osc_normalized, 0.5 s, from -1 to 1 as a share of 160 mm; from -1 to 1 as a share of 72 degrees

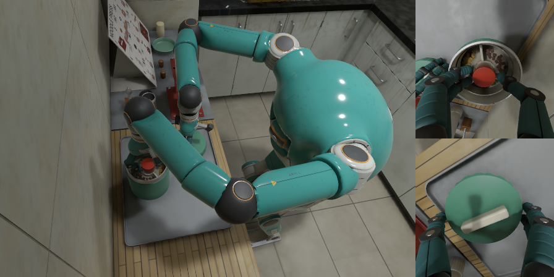R 440 -78 27, 0 1 -100, 38 93 0, 126, tips 0 -78 144, 12 74 147, -12 72 146. L 586 51 129, 1 0 -100, 94 34 1, 44, tips 0 31 145, 12 -30 147, -12 -30 147. Base. Camera 557 506 869, -18 -57 -80, -98 20 8

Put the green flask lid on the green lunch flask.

[-0.001, 0.003, 0.021, 0.000, 0.000, 0.000, -0.78, 0.000, 0.199, 0.039, 0.000, -0.171, 0.035, 0.000, -0.164, 0.032, 0.000, 0.000, 0.022, 0.000, 0.000, 0.000, 0.27, 0.000, 0.000, 0.000, 0.000, 0.000, 0.000, 0.000, 0.000, 0.000, 0.000, 0.000, 0.000]
